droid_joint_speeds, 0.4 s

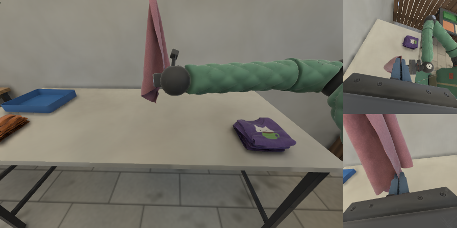R joints 104 36 -91 128 -152 83 89, 743 3 254, 95 15 -27, 16 -99 0, 2. L joints 120 33 -79 76 136 -83 -32, 787 57 565, 1 -71 -71, -100 -2 1, 2. Torso joints 461. Base. Camera 152 -3 442, 85 -3 -53, -4 -100 0

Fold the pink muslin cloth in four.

[0.06, 0.10, 0.03, 0.04, 0.22, -0.14, -0.20, 1.00, 0.03, 0.07, -0.06, 0.08, 0.03, 0.01, 0.38, 1.00, 0.000, 0.000, 0.000, 0.000]
